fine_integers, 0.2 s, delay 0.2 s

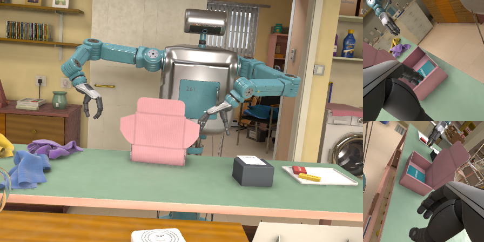R 363 -480 157, 0 0 -100, 45 89 0, 29, tips 15 25 124, 22 69 125, 4 70 125. L 455 43 139, 0 0 -100, 16 99 0, 96, tips 15 13 123, 21 -106 124, 4 -106 125. Base. Camera 2008 -194 460, -98 6 -18, 5 100 8
36257,-48005,15661,-7308,-30512,-47,2946,1538,2471,12401,2153,6861,12503,392,6973,12500,45472,4304,13922,2463,31294,-45,9600,1500,1252,12287,2107,-10565,12424,382,-10634,12519,0,0,0

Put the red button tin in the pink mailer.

36266,-48011,15655,-7305,-30512,-33,2979,1551,2439,12408,2158,6880,12508,395,6979,12496,48194,13998,13673,2971,31262,64,9572,1497,1287,12296,2100,-10580,12430,382,-10670,12522,2,11,0
